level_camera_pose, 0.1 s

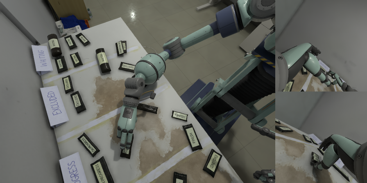R -40 530 37, -12 81 -57, -17 -58 -80, 56, tips 15 11 124, 24 82 126, 6 82 125, -10 40 66. L 312 347 -1, -93 17 32, 35 20 91, 96, tips 15 12 123, 21 -106 124, 4 -106 125, -13 -107 122. Camera 577, 0 91 42, 100 0 0
R490632259488581443483442420056t500500500i500500500m500500500r500500500 L578587250407517532535520591096t500500500i500500500m500500500r500500500

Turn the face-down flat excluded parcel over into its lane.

R491627264487582444480442421055i500499500
